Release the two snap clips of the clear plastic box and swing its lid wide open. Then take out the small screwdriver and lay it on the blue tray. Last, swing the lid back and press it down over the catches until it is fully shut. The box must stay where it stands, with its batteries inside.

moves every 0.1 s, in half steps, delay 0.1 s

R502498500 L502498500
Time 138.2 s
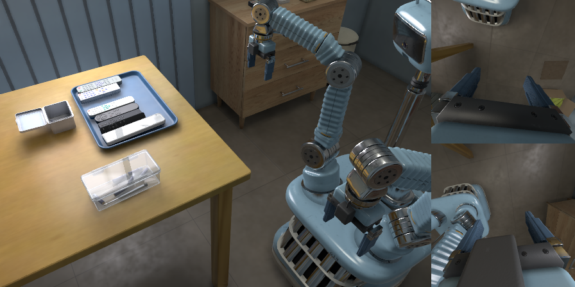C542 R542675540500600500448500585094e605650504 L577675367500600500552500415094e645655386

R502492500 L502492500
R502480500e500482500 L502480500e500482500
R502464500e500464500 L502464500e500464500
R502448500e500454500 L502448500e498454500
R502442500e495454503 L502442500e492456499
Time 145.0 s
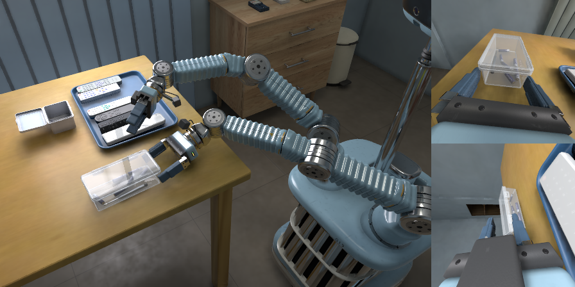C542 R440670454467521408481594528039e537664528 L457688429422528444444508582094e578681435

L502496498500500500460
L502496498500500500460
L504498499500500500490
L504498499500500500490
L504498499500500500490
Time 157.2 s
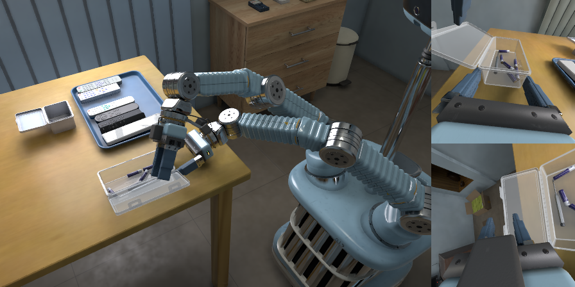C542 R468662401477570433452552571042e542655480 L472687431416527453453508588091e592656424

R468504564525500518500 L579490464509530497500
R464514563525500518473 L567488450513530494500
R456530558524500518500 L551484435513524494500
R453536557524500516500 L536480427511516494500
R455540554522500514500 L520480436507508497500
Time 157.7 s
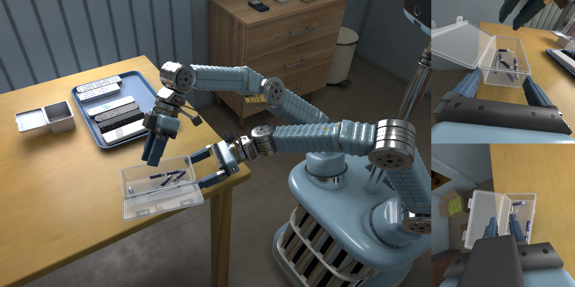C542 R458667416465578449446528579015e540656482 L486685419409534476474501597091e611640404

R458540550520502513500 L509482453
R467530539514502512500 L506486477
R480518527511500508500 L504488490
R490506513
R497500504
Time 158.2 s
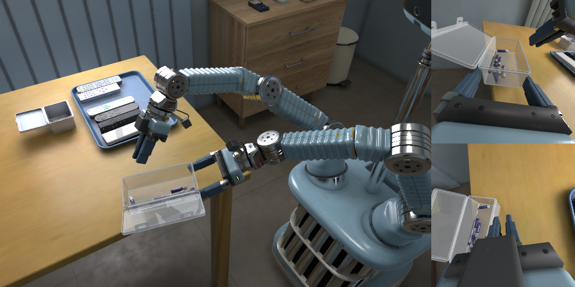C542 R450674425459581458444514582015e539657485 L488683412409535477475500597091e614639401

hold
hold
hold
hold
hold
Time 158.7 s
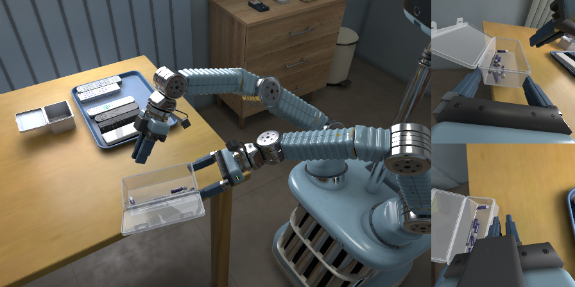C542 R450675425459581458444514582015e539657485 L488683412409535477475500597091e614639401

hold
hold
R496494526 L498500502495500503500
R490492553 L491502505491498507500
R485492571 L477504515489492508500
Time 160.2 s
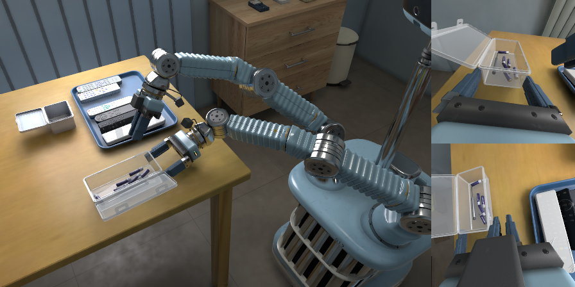C542 R444673447459581458444514582015e538656496 L458686429421527445445508583091e579678433

L496506501
L502502498502500500500
L504502499
hold
L504498499500502498500
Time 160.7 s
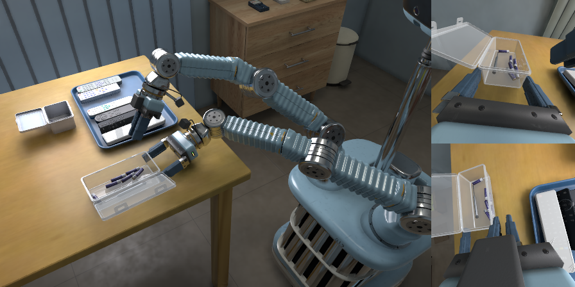C542 R444673447459581458444514582015e538656495 L457688429421526444444507582091e578681435

hold
hold
L502498498500500498500
hold
L504498499
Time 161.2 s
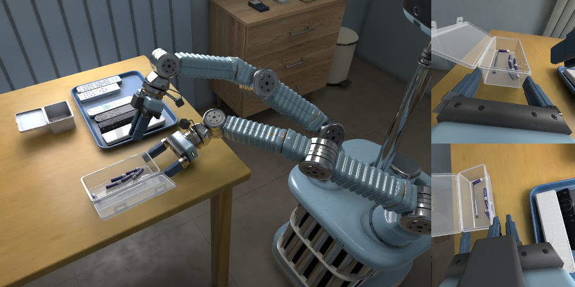C542 R444673447459581458444514582015e538656495 L457688429421527444444508583091e578681435

L504496499500500500510
R504496501
L512494504
L530494517500502500500
L549492522500506500500
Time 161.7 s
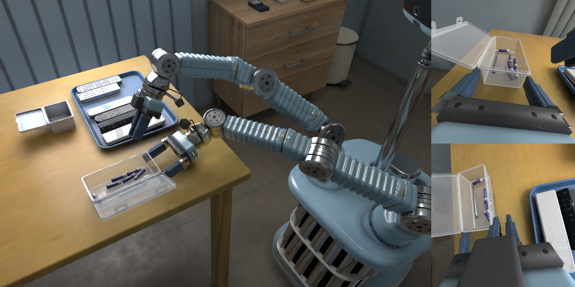C542 R444673447459581458444514582015e538656496 L458688430421527445445508583094e580676434

L562490516500512500500
R506498491 L571490501500520500500e566392442
R511500469 L576490482502528498500
R516500450 L576492465507532497460
R520500440 L569490450511532494460
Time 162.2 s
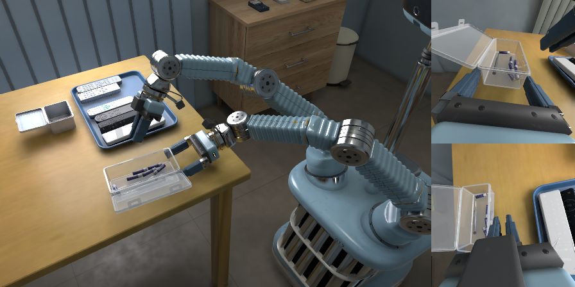C542 R445673442459581458444514582015e538656494 L475686429412528461461506592092e597650419

R517502442 L558490438513528492460
R517502442 L547486431511520494490
R517502444500500502500 L539486435507512495490
R516500450 L526486447505504497490
R515500458 L515488468
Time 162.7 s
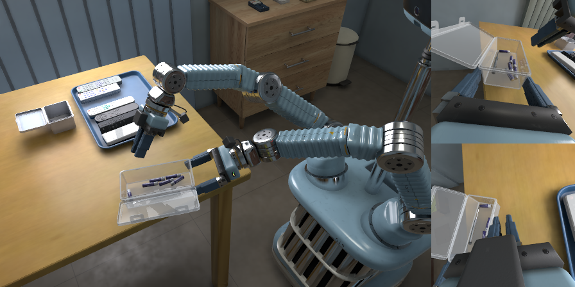C542 R449675428459581458444514582015e540656487 L486683415409534478477500597091e613639402

R511498469 L507490483
R507498481
hold
hold
hold
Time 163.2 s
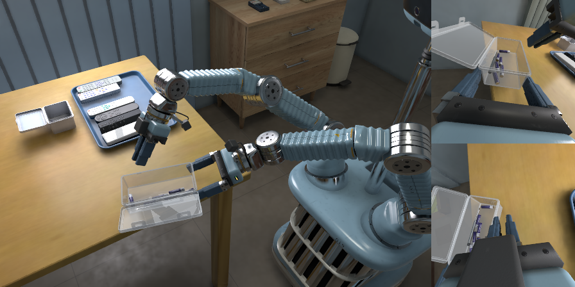C542 R450675423459581458444514582015e540656484 L487683412409535478476500597091e614639401

R496494528 L500498502495498505500
R489490555 L493500505491496507500
R484488574e490500541 L477502515489492508500
R483490572 L462502520491486509500
R483492570 L444504532491480507500
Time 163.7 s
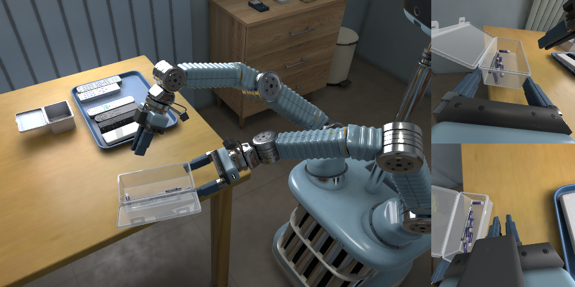C542 R447674436459581458444514582015e539656492 L482684415409529470471505595091e608642406

R486492565 L433500538493476505500
R490492549500502498500 L424498545495474503500
R495492534 L422498544496474501500
R499496516502500500500 L431500542498478502500
L441500537499480504500
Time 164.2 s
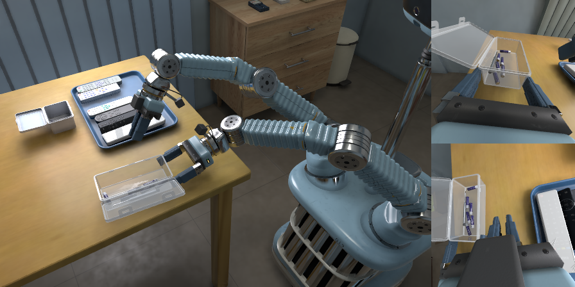C542 R444673447459581458445514582015e538656496 L464685425418527450450508586091e587662424

L459500526499486504500
L477502515499492504500
L491500505
L498500502502500502500
L502500500
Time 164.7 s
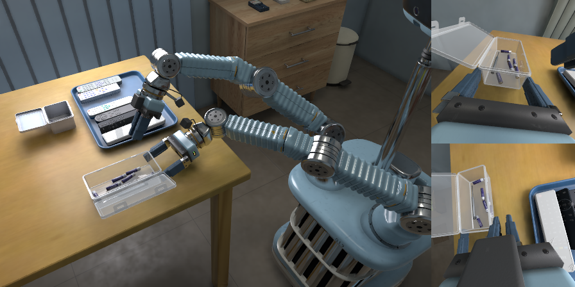C542 R444673447459581459445514582015e538656496 L458687429421527445444507583091e579678433

L502500498
hold
hold
hold
hold
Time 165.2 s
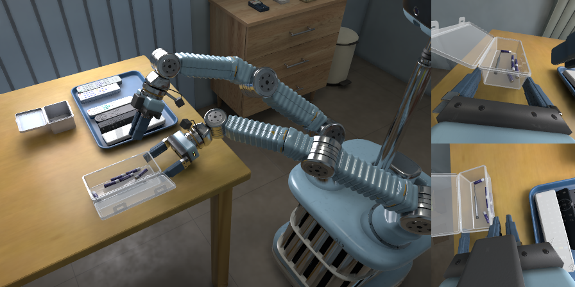C542 R444673447459581459445514582015e538656496 L457687429421527445444506583091e579678433

hold
L504496499
hold
hold
L504496499
L504498499500498500510
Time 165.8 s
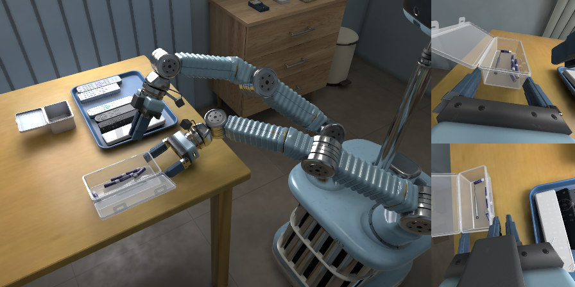C542 R444673447459581459445514582015e538656496 L458687429421527445444506583091e579677433

hold
hold
L504498499
hold
hold
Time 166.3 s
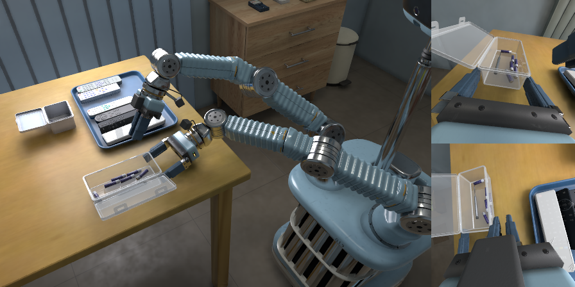C542 R444673447459581459445514582015e538656496 L458688429421527444444506582094e579678433

hold
hold
hold
hold
L502500498505500505500
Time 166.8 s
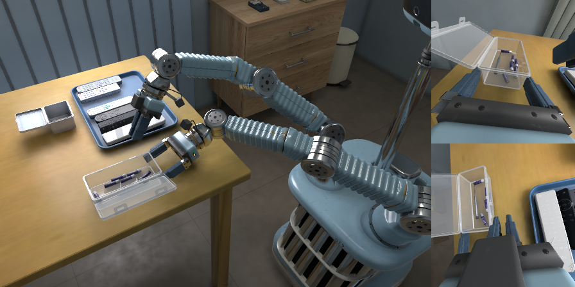C542 R444673447459581459445514582015e538656496 L458688429421527444444506582094e579678433

L504504501511500508500
L506506501511502506500
L510504504
L517496507
L522494514
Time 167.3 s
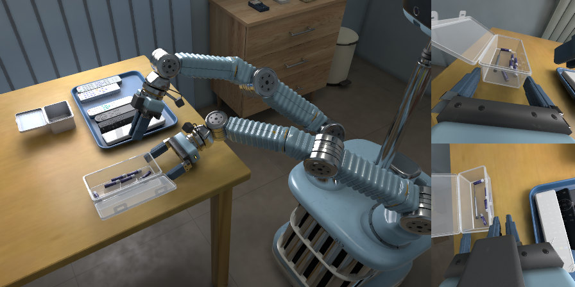C542 R444673447459581459445514582015e538656496 L459689429420527446444500583094e581673431

L526496516
L526496514
L521498509
hold
hold
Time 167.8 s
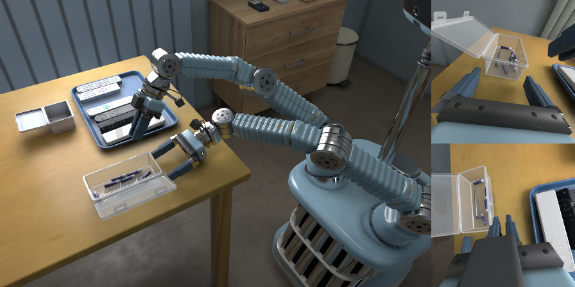C542 R444673447459581459445514582015e538656496 L464689432420527447444500583094e584668432

hold
L531488497500510500500
R505496497 L562482492500522500500e562404441
R510496477500502500500 L578476478500530498500
R515498456502502500500 L574484469501534494460
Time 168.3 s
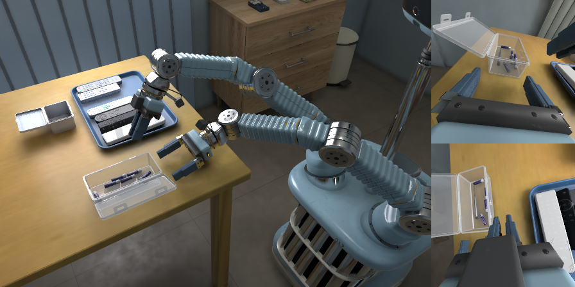C542 R444673446459581459445514582015e538656495 L471687431415527454452500588094e594653422

R517502444504502501500 L564486455504534490460
R519502442504504501500 L560486443504534490460
R519502442 L553486433504526490460
R519502444502504500500 L547486431501518492460
R516500450 L533488444501508496460
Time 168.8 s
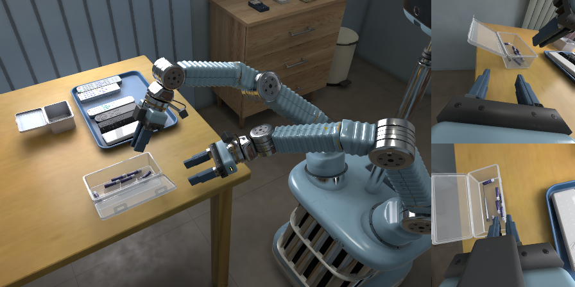C542 R448674433458582462447512584015e539656488 L486684419408533478477500597041e613639403

R515500454502502502500 L523490457500504498466
R512500465 L512494478
R510498477502502500500 L506494489
R506498489
L502496500
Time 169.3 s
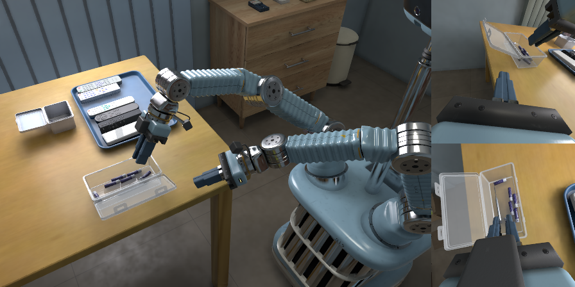C542 R450675424457583464449510585015e540657482 L490683411408535481480501598000e617637400

hold
hold
hold
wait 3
R495518481500498502500
R488540462499496504500
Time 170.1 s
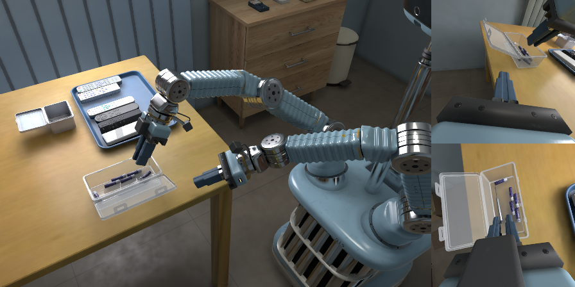C542 R450676423457582464448510585015e539657482 L490682411408535481480501598000e617637400

R484554457499498504500 L500498500
R485550467
R487542480500500502500
R492536487
R497524493
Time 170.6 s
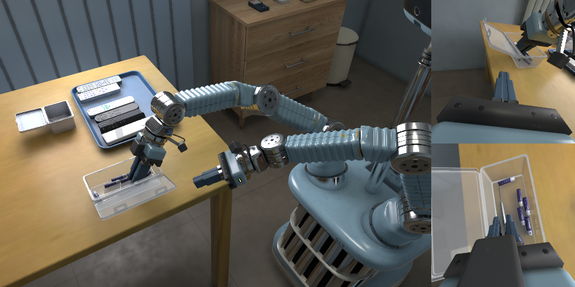C542 R446689415456582463447509584015e537661479 L489683411408535481480501598000e617638400

R500514498
R500504500 L502496500
R502500500
hold
R504496501500500500485
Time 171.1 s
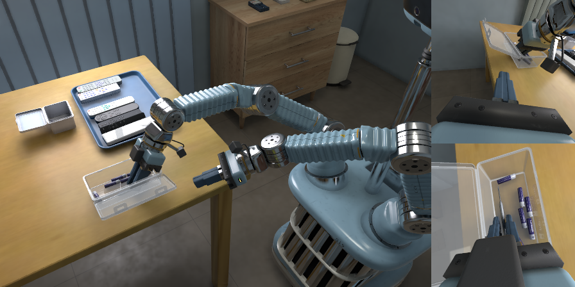C542 R445691415455582463447509584015e537661480 L489683411408535481480501598000e617638400

hold
hold
hold
hold
R500488500
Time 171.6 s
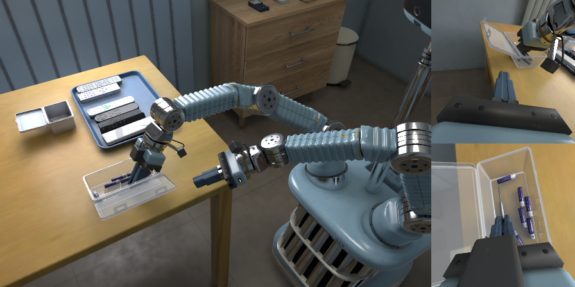C542 R446691415456582463447509584008e537661480 L489683411408535481480501598000e617638400

R501478504
R508464511
R515448519
R520432525
R522428528
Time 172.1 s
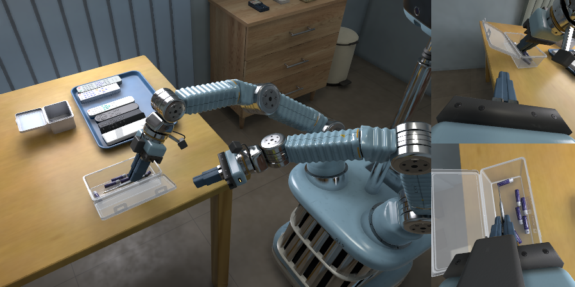C542 R447682418455581463447510584008e538659480 L489683412408535481480501598000e617638400

R515450521
hold
hold
hold
hold
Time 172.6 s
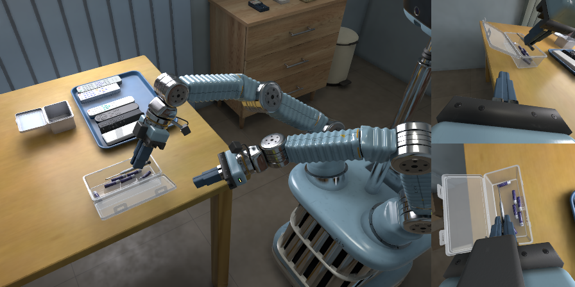C542 R449676421456582463447510584008e539659480 L489683411408535481480501598000e617638400

R500486540500502502500
R496476578500506502500
R496476592500514500500
R496486580502524498500
R497494568504534499500
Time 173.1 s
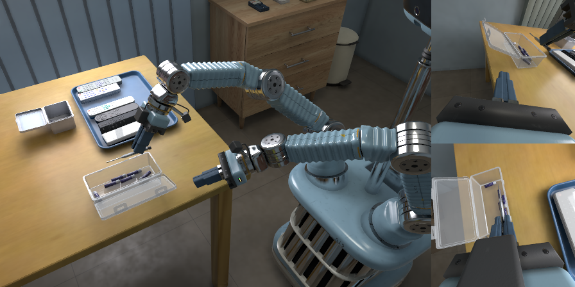C542 R447673436452582467455509589008e542652490 L489683411408535481480501598000e617638400

R496496562504538501500
R497498560502540500500
R497500560502540500500
R499500559504540499500
R499498557504540499500
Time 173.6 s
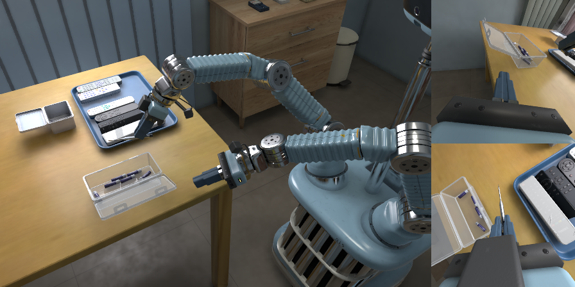C542 R446673452445582487487507599008e547647494 L489683412408535481480501598000e616638400

R499498559504540501500
R499498559502540500500
R499500559502540500500
R499500559504540499500
R501498557504540499500e489512494
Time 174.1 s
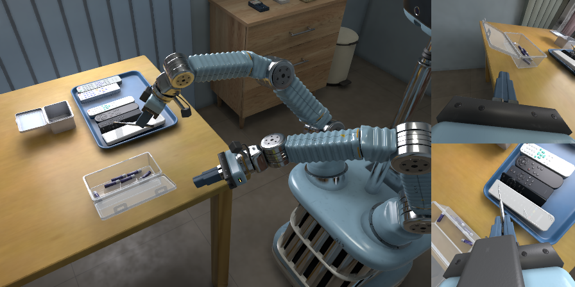C542 R445674467444583508522505597008e548646494 L489683412408535481480501598000e616638400

R501498559504540501500
R501500559502540500500
R501500559502540500500
R501498557504540499500
R501498557504540499500
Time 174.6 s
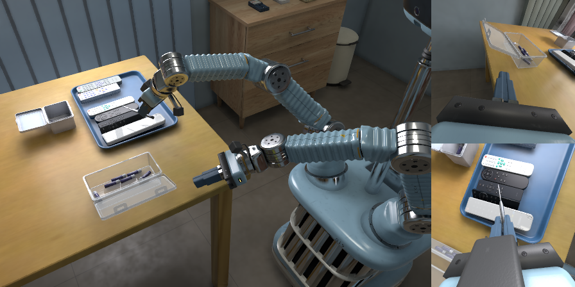C542 R445674482451583529554503584008e545649492 L489683412408535481480501598000e617638400

R501500557504540499500
R503500559504540501500
R503506561502534500500
R502512565502526500500 L501496496
R501524571502518500500 L483496481502500502500
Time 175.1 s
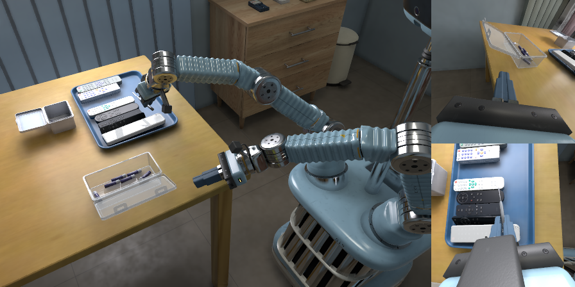C542 R445677497463582544577501564008e539656491 L489683411408535481480501598000e617638400

R499534571 L463498462
R499542561 L455500454
R499542544 L456498459
R502538527 L461496466
R502532512 L464496472
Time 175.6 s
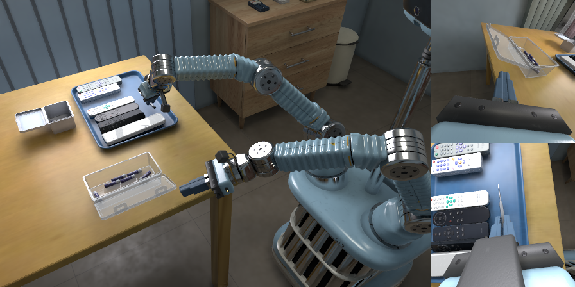C542 R444687510465582546579500561008e542651499 L479683402408534481480500598000e609642398

R503520505 L475494482
R502510500500500500515 L483496489
L493496493
hold
hold
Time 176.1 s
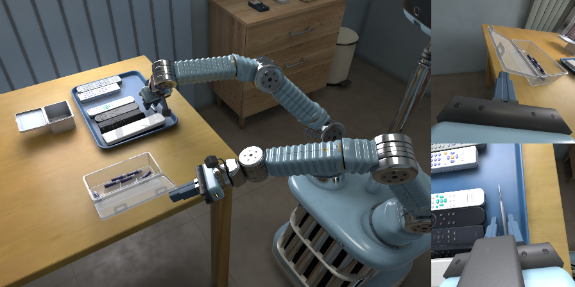C542 R444691511465582546579500561023e543651500 L474683399408534481480500598000e606644398

R504496501
hold
hold
hold
R504474501 L502480502
R506452501500500500534 L499464504
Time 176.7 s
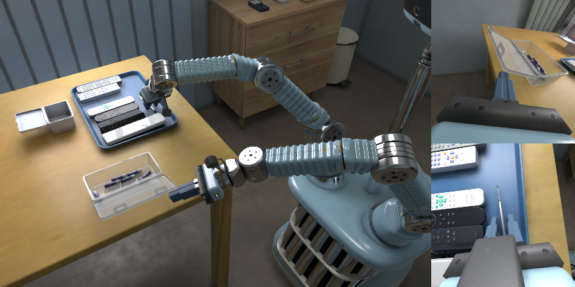C542 R444691511465582546579500561023e543651500 L474683399408534481480500598000e606644398

R512432504 L499450508
R519424509 L496446514
R526418514 L491442521500502500500
R528418517 L488444524500504500500
R524432512 L483448532500506500500
